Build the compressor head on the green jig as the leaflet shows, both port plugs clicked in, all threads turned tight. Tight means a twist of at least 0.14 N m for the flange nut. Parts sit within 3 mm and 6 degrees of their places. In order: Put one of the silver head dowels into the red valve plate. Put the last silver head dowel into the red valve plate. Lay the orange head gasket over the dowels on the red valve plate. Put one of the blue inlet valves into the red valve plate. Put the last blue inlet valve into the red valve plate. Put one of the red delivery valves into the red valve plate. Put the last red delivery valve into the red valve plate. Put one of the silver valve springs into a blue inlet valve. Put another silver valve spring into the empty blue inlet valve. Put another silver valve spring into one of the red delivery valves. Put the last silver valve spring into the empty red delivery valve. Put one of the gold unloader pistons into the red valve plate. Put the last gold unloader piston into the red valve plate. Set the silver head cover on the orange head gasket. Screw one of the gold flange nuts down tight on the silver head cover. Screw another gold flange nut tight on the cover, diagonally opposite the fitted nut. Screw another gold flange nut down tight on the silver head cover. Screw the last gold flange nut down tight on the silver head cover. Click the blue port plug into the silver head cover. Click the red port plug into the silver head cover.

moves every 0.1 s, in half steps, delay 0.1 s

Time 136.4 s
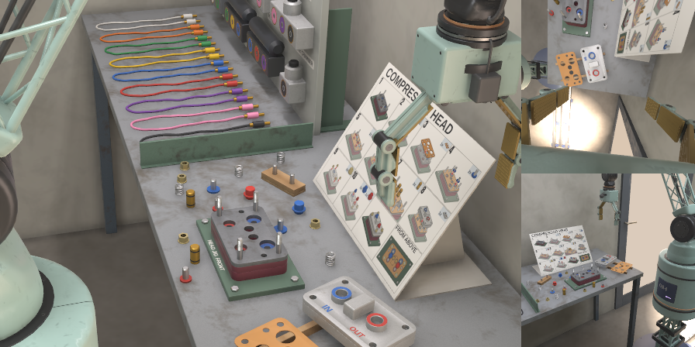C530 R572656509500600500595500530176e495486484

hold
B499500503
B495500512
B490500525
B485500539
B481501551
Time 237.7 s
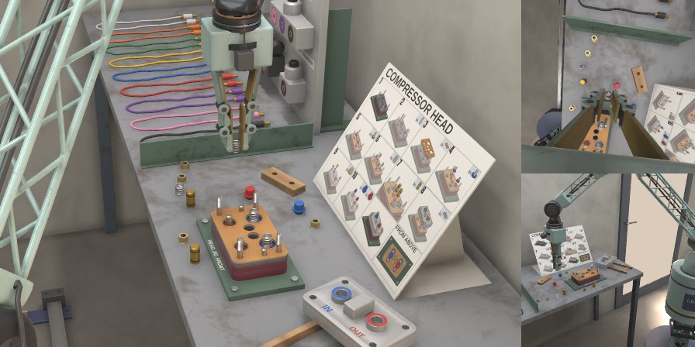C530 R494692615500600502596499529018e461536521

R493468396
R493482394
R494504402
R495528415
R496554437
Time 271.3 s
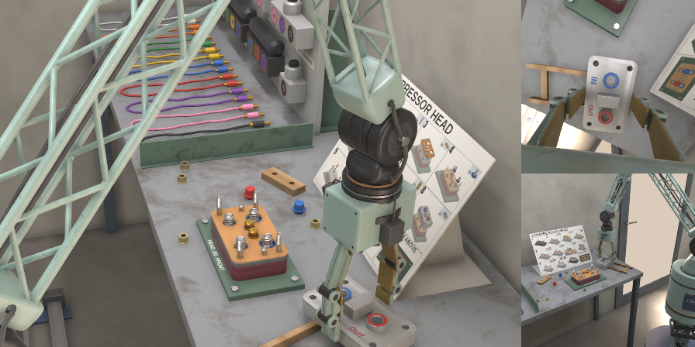C530 R547721520500600500580500560104e505532485

R500500500500500500490
R500500500500500500490
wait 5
R500490500
R500478502
R495452505500504500500
R488430515500506500500
R472412533500510500500
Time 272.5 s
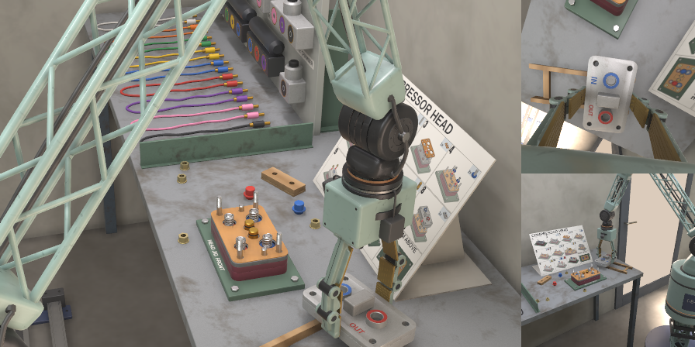C530 R546716521500600500581500559104e500528483

R457416553500512500500
R443432569500514500500
R437452579502514500500
R431466580502514500500
R431470582502512500500
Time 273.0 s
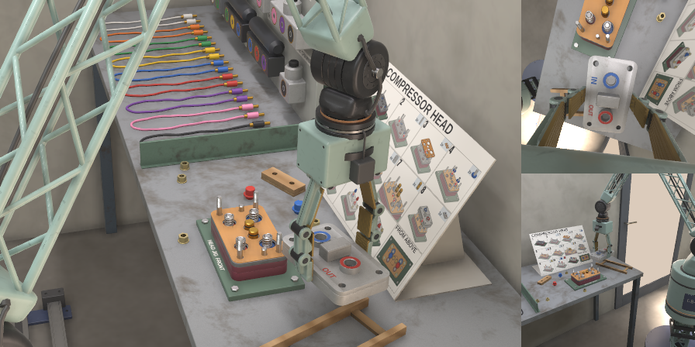C530 R533701536501600499587500548104e484521486

R429476584504512502500
R429482584504514502500
R429486584504514502500
R431488584504514502500
R435494578502512502500
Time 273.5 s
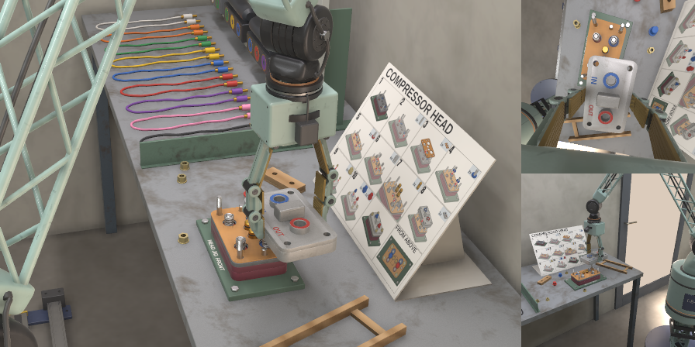C530 R515697558501600499593499537104e472522496

R440498573504512502500
R450504560504508502500
R462508546504504501500
R479510525
R491508509502502502500
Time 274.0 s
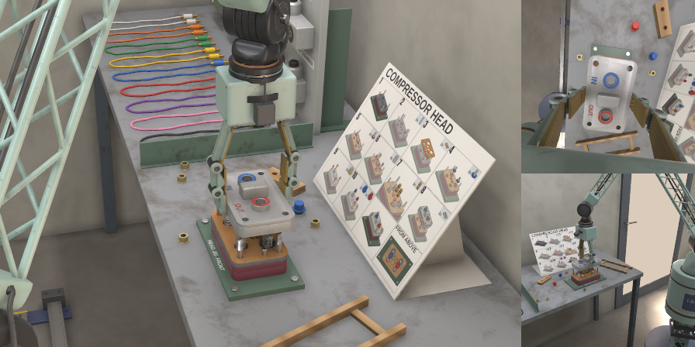C530 R502699573501600499596499529104e466526505

R500502500
hold
hold
hold
R500494500
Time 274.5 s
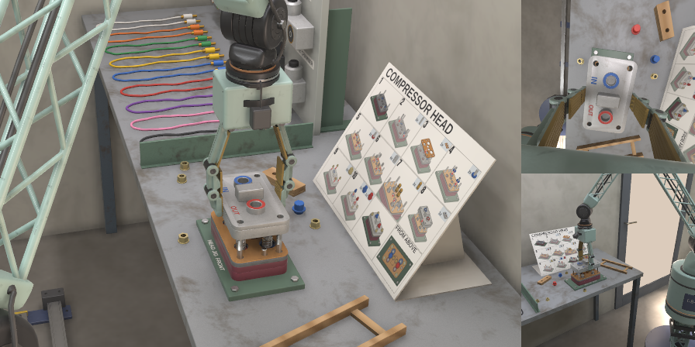C530 R501701574500600500596500529104e467526505

hold
hold
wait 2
R498494500500498498500
R498496500
R498500500
